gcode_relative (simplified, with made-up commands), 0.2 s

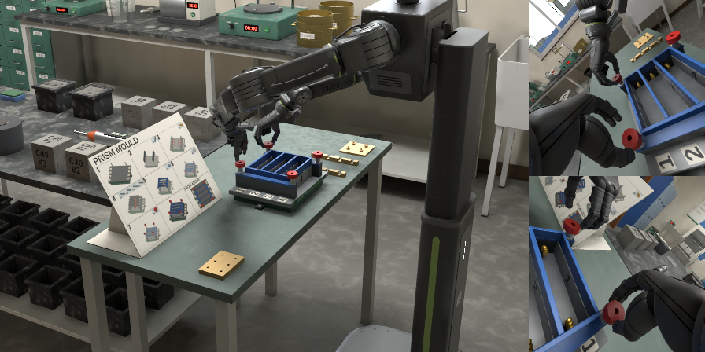R 522 -86 918, 0 1 -100, 88 48 1, 18, tips -1 25 102, 20 54 105, 7 57 105, -9 36 47, -18 35 43. L 525 92 947, 0 -1 -100, -24 97 -1, 42, tips 13 -12 105, 19 -67 105, 5 -67 105, -8 -34 55, -18 -33 50. Base. Camera -555 1891 1815, 44 -80 -41, -88 -48 -1

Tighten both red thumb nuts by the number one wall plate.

T1 G91 G1 X0.0 Y0.0 Z0.0 A0.0 B0.0 C0.0 S2.0
T1 M100 (thumb) -9.1 -9.7 8.7
T1 M100 (index) 1.1 6.7 4.1
T1 M100 (middle) 0.0 4.3 2.8
T1 M100 (ring) 0.4 1.4 -0.3
T2 G91 G1 X-1.1 Y-0.6 Z0.1 A0.0 B0.0 C0.0 S42.2
